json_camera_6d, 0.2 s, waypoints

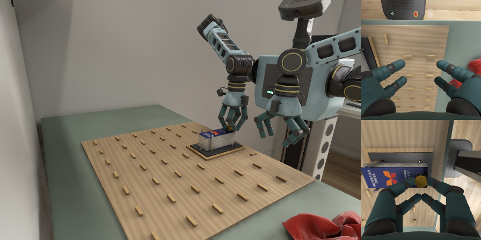R 190 24 800, -3 95 31, 84 -15 52, 19, tips 19 -17 131, 19 18 131, -19 8 128, -19 -6 128. L 279 60 626, -3 95 31, 54 28 -80, 54, tips 19 35 118, 19 -35 118, -19 -35 118, -19 35 118. Base. Camera 357, 3 -95 -31
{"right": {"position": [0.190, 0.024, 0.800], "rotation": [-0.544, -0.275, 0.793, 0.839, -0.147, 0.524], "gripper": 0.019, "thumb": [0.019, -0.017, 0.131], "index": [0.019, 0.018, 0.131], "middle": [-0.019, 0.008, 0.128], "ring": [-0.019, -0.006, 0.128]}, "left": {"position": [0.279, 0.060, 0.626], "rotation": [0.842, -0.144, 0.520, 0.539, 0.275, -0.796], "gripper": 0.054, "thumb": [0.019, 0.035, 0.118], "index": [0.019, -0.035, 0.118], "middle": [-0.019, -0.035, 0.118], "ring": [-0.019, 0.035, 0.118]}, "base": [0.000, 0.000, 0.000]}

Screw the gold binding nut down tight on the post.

{"right": {"position": [0.177, 0.024, 0.797], "rotation": [0.131, -0.304, 0.944, 0.991, 0.066, -0.116], "gripper": 0.004, "thumb": [0.019, -0.010, 0.128], "index": [0.019, 0.004, 0.126], "middle": [-0.019, 0.005, 0.126], "ring": [-0.019, -0.004, 0.126]}, "left": {"position": [0.279, 0.060, 0.626], "rotation": [0.842, -0.143, 0.521, 0.539, 0.275, -0.796], "gripper": 0.054, "thumb": [0.019, 0.034, 0.117], "index": [0.019, -0.035, 0.118], "middle": [-0.019, -0.036, 0.118], "ring": [-0.019, 0.035, 0.118]}, "base": [0.000, 0.000, 0.000]}
